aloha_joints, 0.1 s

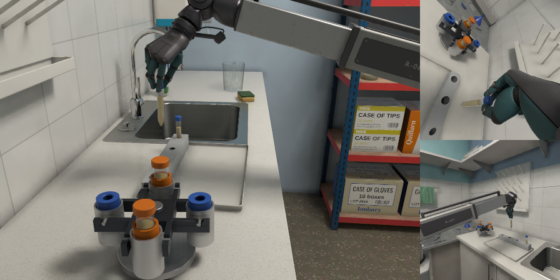R joints 13 105 240 30 -75 -79, 836 -86 259, 30 -18 -93, 51 86 0, 14, tips 15 33 122, 24 62 123, 6 61 123, -8 28 65, -16 31 57. Torso joints 680. Base. Camera 691 819 465, 2 -93 -37, -100 -2 0
[0.220, 1.825, 0.240, 0.521, -1.312, -1.374, 0.15, 0.015, 0.033, 0.122, 0.024, 0.062, 0.123, 0.006, 0.061, 0.123, -0.008, 0.028, 0.065, -0.016, 0.031, 0.057, 0.680, 0.000, 0.000, 0.000]

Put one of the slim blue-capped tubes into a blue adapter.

[0.147, 1.829, 0.243, 0.507, -1.302, -1.349, 0.00, 0.017, 0.046, 0.117, 0.023, 0.056, 0.122, 0.005, 0.054, 0.120, -0.008, 0.029, 0.064, -0.016, 0.031, 0.057, 0.680, 0.000, 0.000, 0.000]
